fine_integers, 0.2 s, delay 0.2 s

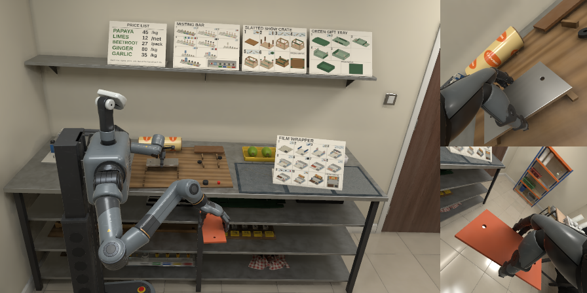R 487 -303 201, -1 0 -100, 100 -1 -1, 84, tips 17 -3 124, 28 97 125, 6 98 125, -17 98 122. L 281 534 55, -1 0 -100, -4 -100 0, 84, tips 17 3 124, 28 -97 125, 6 -98 124, -17 -98 121. Base. Camera 287 -1459 1131, 16 89 -43, 99 -15 6
48683,-30277,20119,-22363,-22033,97,8416,1663,-336,12407,2818,9709,12467,560,9751,12469,-1713,9760,12151,28117,53447,5455,31371,-695,-128,8408,1687,314,12371,2819,-9717,12461,560,-9770,12421,-1715,-9766,12103,0,0,0

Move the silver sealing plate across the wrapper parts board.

48653,-30324,20170,-22362,-22031,82,6957,1818,2992,12475,3318,7806,12570,260,8648,12465,-2213,9157,12254,27922,53518,3928,31358,-833,-150,6908,1938,-3386,12267,2618,-7508,12563,560,-8670,12419,-1708,-9232,12167,21,2,-3
